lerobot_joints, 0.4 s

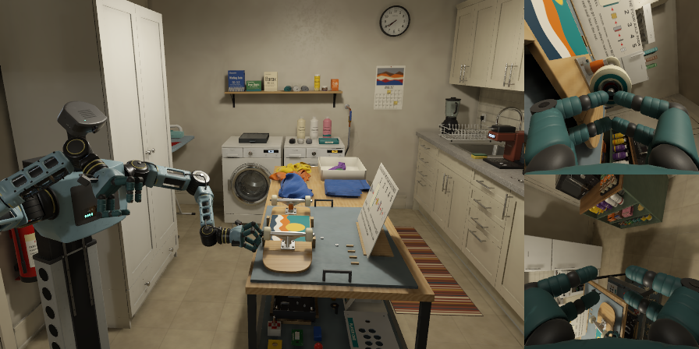R joints 111 59 -74 115 -109 87 33, 541 -228 391, 79 0 -61, -57 -36 -74, 30, tips 19 -23 109, 19 23 109, -19 23 109, -19 -23 109. L joints 63 58 -97 103 -29 -75 -84, 616 345 101, 92 39 0, 13 -31 94, 5, tips 19 10 109, 19 -11 109, -19 -6 108, -19 7 108. Torso joints 691. Base. Camera 1271 -891 738, -46 85 -26, 88 47 -1
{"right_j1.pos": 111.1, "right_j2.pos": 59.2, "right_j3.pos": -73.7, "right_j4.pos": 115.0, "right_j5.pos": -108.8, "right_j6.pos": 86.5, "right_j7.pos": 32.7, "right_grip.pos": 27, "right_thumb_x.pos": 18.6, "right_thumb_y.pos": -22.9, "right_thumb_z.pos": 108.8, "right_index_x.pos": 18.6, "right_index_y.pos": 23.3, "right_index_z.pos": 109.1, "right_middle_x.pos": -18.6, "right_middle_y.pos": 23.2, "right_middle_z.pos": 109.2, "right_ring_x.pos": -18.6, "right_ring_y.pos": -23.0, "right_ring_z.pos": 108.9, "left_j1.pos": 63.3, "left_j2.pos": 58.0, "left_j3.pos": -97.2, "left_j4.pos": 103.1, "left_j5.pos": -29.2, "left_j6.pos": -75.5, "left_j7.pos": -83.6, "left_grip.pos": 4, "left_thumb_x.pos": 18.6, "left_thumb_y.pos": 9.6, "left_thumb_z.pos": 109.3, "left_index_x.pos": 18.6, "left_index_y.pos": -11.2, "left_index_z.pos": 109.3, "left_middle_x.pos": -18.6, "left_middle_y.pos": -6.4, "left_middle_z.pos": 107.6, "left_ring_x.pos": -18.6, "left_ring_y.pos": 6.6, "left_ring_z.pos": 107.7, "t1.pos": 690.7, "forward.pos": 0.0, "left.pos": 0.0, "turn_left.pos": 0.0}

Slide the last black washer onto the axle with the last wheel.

{"right_j1.pos": 111.2, "right_j2.pos": 59.2, "right_j3.pos": -73.7, "right_j4.pos": 115.0, "right_j5.pos": -108.8, "right_j6.pos": 86.5, "right_j7.pos": 32.7, "right_grip.pos": 27, "right_thumb_x.pos": 18.6, "right_thumb_y.pos": -22.8, "right_thumb_z.pos": 108.4, "right_index_x.pos": 18.6, "right_index_y.pos": 23.2, "right_index_z.pos": 109.2, "right_middle_x.pos": -18.6, "right_middle_y.pos": 23.5, "right_middle_z.pos": 109.8, "right_ring_x.pos": -18.6, "right_ring_y.pos": -23.3, "right_ring_z.pos": 109.0, "left_j1.pos": 63.5, "left_j2.pos": 58.0, "left_j3.pos": -97.1, "left_j4.pos": 102.5, "left_j5.pos": -29.1, "left_j6.pos": -74.8, "left_j7.pos": -83.5, "left_grip.pos": 0, "left_thumb_x.pos": 18.6, "left_thumb_y.pos": 7.2, "left_thumb_z.pos": 108.0, "left_index_x.pos": 18.6, "left_index_y.pos": -6.4, "left_index_z.pos": 106.2, "left_middle_x.pos": -18.6, "left_middle_y.pos": -5.5, "left_middle_z.pos": 107.1, "left_ring_x.pos": -18.6, "left_ring_y.pos": 5.6, "left_ring_z.pos": 107.2, "t1.pos": 690.7, "forward.pos": 0.1, "left.pos": 0.0, "turn_left.pos": 0.0}
